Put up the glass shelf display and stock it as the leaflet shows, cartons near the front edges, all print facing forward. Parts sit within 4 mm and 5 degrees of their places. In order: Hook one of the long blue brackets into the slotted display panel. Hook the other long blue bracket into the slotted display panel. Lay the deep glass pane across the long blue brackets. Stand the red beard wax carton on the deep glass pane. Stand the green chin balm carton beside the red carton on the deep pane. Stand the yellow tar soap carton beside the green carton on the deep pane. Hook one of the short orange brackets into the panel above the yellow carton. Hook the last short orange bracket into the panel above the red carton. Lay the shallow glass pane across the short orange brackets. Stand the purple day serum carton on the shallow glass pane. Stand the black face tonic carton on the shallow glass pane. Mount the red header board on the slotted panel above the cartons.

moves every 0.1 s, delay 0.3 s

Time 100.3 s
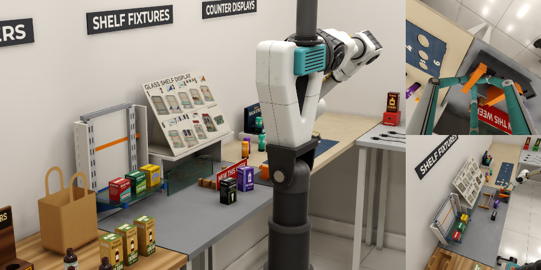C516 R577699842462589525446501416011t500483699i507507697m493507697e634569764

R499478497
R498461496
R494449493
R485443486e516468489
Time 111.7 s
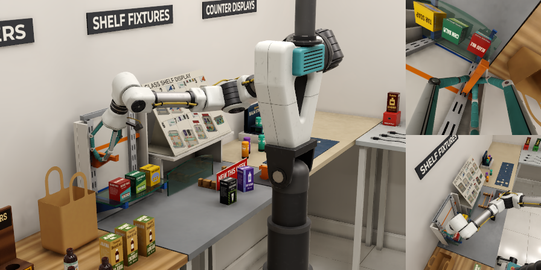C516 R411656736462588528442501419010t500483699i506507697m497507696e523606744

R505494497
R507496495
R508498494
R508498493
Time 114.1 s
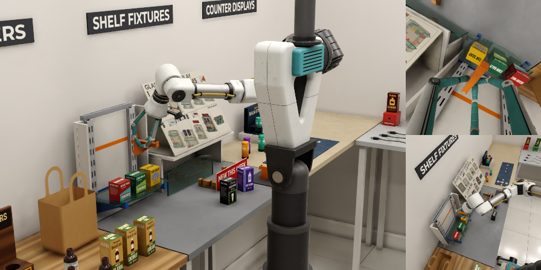C516 R444654771463588530443504418010t500483699i506507697m496507697e560604766

R493499511
hold
hold
hold
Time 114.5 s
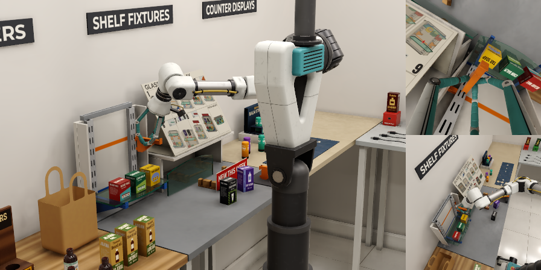C516 R443655780463588530443504418010t500483699i506507697m496507697e561601767

hold
R498498500501500500500
R496498501502500499500
R494498502
R494498502
R494499502
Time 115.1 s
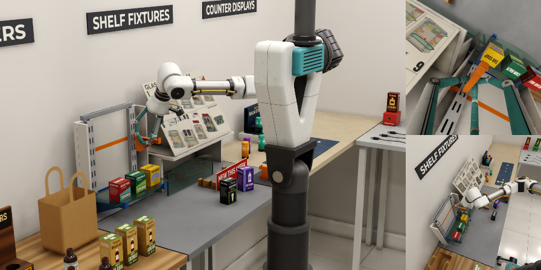C516 R443655781463588531443505418010t500483699i506507697m496507697e559601767

R495499502
hold
hold
R500498499
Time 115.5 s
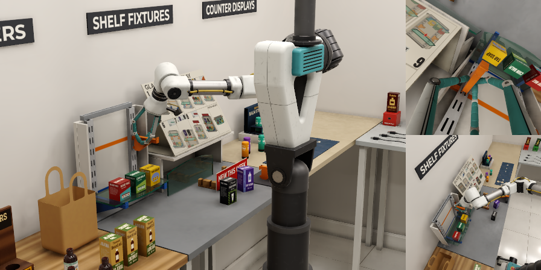C516 R441655782464588532443506418010t500483699i506507697m496507697e557601766

hold
hold
R498498501
R496498502
R496500502
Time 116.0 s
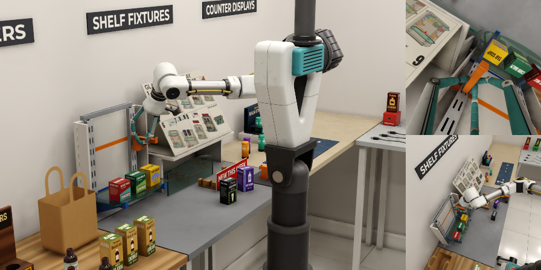C516 R440655782464588532443506418010t500483699i506507697m496507697e557601766

R497503500
R499505499
R500506499
hold
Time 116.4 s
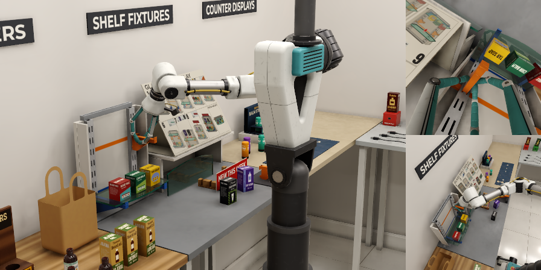C516 R439655783464588532443506418010t500483699i506507697m496507697e556601766

R500502499
hold
hold
Rt500506499i497497499m502496499
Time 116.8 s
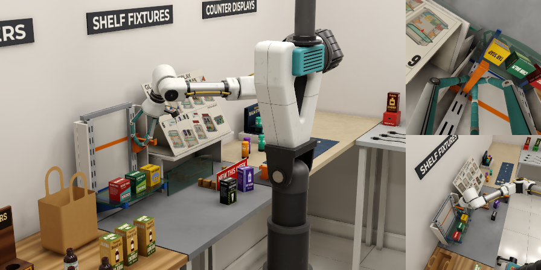C516 R439657783464588532443506418010t500483699i506507697m496507697e556602766

Rt500500501i500500501m501500500
Rt500499500i501500500m499500500
Rt500499499i501501500m498501500
Rt500498499i502501499m498501500
Rt500498500i502501500m497501500
Rt500498500i503501500
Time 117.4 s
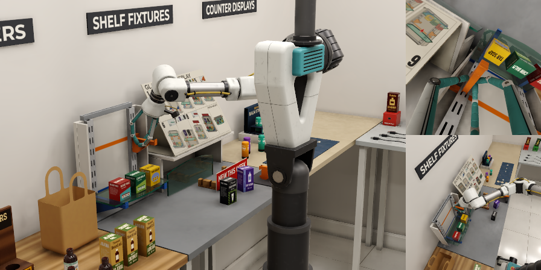C516 R439657783464588532443506418013t500481699i507508697m495508697e556602766

Rt500499500i504501501m495502501
Rt500501500i506501501m493502501
Rt500501500i506501501m492501501
Ri505501501m494500501
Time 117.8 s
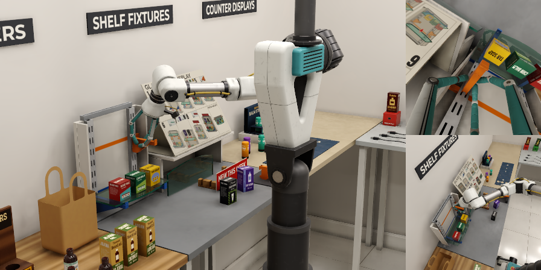C516 R439657783464588532443506418019t500479699i510509697m492509697e556602766

Rm496500501
Ri502500501
hold
R500497498
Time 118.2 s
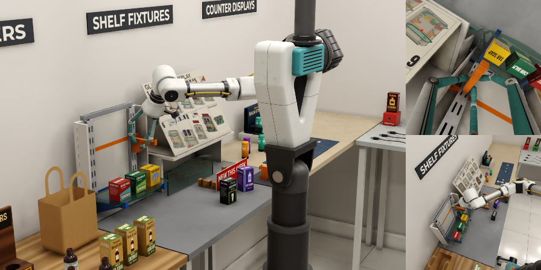C516 R439657783464588532443506418027t500480699i517510699m483510699e556602766

R502491497
R505482495
R508471493
R512464493
R520466498
R531474505499500500500
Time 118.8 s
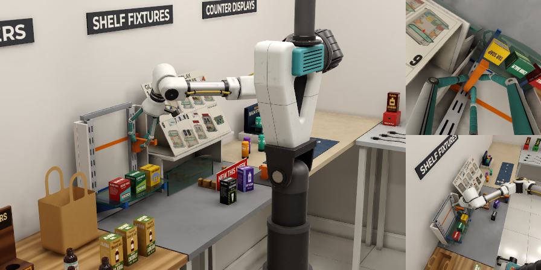C516 R440654783464588532443506418028t500480699i518510699m483510699e557600767

R545489513
R555503517
R561513519499499500500
R563516520
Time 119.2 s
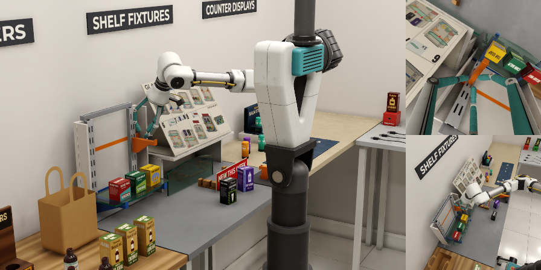C516 R447644783464588532443506418028t500480699i518510699m483510699e565597770

R563517521499499500500
R563517520
R563517520499500499500
R563517520499500500500
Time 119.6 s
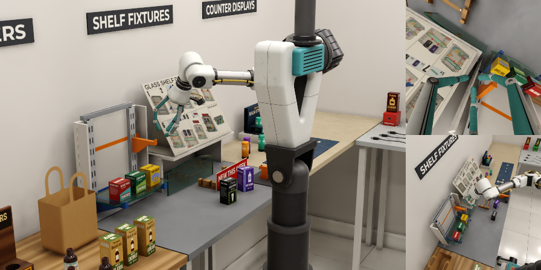C516 R467648790463588530444505417028t500480699i518510699m483510699e587595773

R563517520498499500500
R563517520
R563517521
R563517521
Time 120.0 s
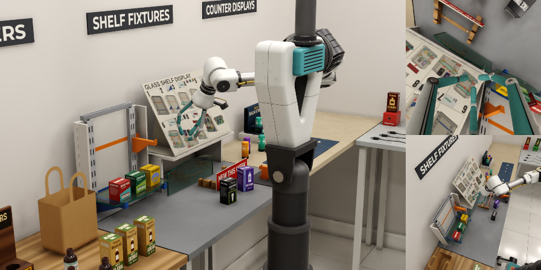C516 R488655797463588529444504417028t500480699i518510699m483510699e608588771

R563517520499500500500
R564517520
R564517520499499500500
R564517521499499500500
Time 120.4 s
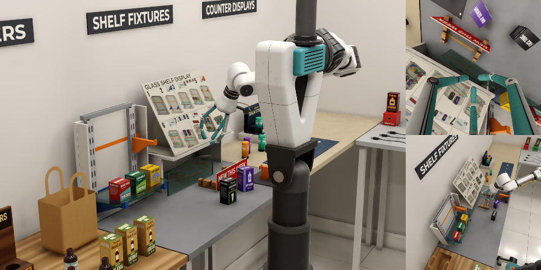C516 R509661805463589528445503417028t500480699i518510699m483510699e625576768

R563517521
R564517521499500500500
R563517520
R563518520499499500500e512478490
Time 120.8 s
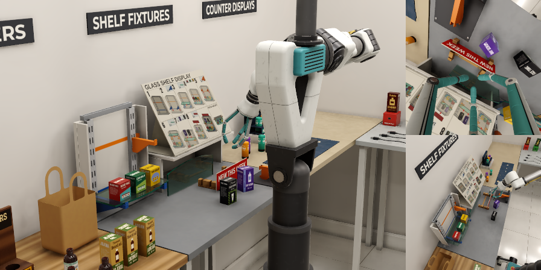C516 R530667812462589526446502416028t500480699i518510699m483510699e636562763

R561520519e508486493
R556524518499500500500
R544530514
R530536509
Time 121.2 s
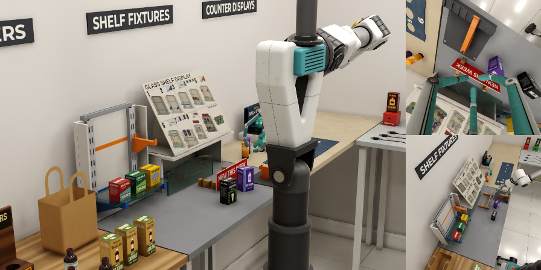C516 R551674820462589525446500416028t500480699i518510699m483510699e640554759

R516535504
R507529500
R502517498
hold
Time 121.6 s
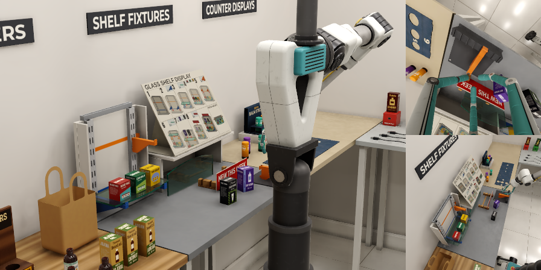C516 R565684825462589524446499416028t500480699i518510699m483510699e640556760

hold
hold
hold
hold
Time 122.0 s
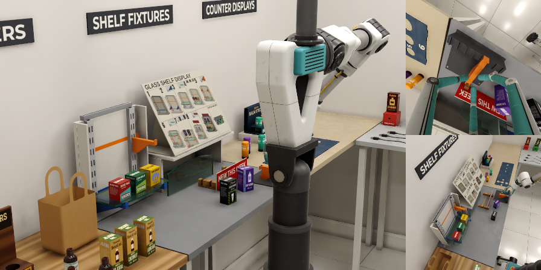C516 R566690825462589524446500416028t500480699i518510699m483510699e639559761

hold
R499499495
hold
hold
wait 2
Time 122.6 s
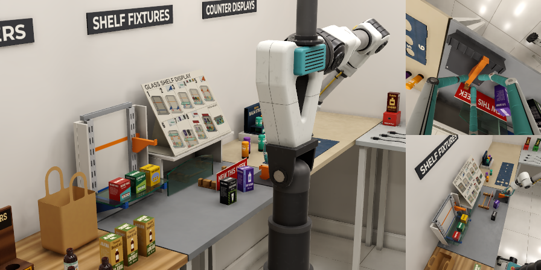C516 R566690825462589524446500416028t500480699i518510699m483510699e639559761

R500506496501499500500
R500514495
R500520494
R500520495
R500514496
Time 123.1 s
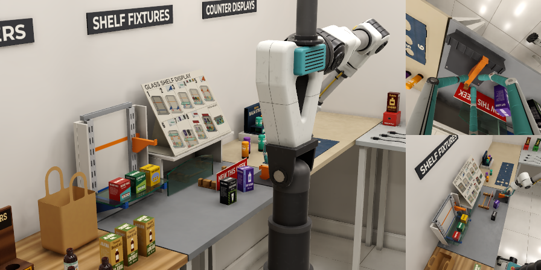C516 R566692825462589524447500415028t500480699i518510699m483510699e638560761

hold
hold
R500500497t500502500i498499500m501499500
Rt500504500i496498500m503498500
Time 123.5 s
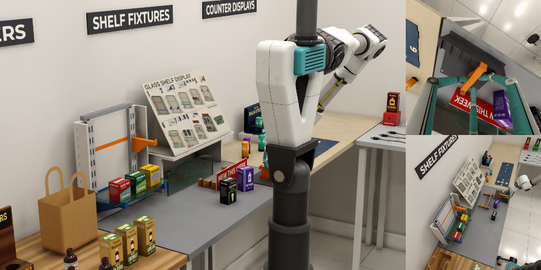C516 R566698824462589524447500415028t500480699i518510699m483510699e637564762

Rt500504500i496498500
Rt500499500i496498500m503498500
Ri500499500m504498500
Rt500499500i501500500m504497500
Rm504497500
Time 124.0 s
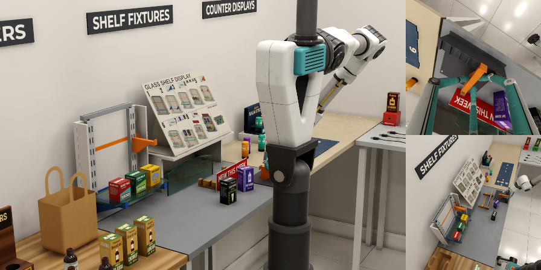C516 R566698824462589524447500415022t500482699i514509700m485509699e637564762

Rm504497500
Ri499499500m500499500
Rt500505499i494496498m504497498
Rt500510497i489493496m509494496
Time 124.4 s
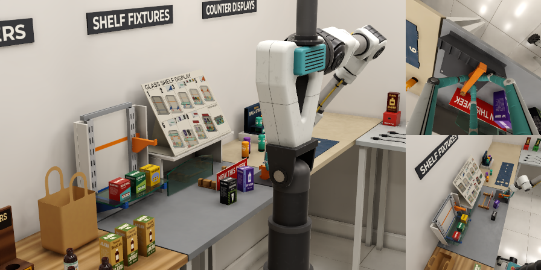C516 R566698824462589524447500415021t500480700i515509700m489507700e637564762

Rt500512496i487492495m513492494
Ri491494496m510492495
Rt500512497i495493498m506491497
Rt500511497i492493497m508492497
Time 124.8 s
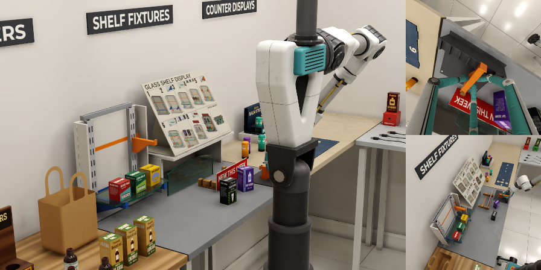C516 R566698825462589524447500415013t500482699i509506698m493506698e637564762

hold
hold
R500489496
R500478496
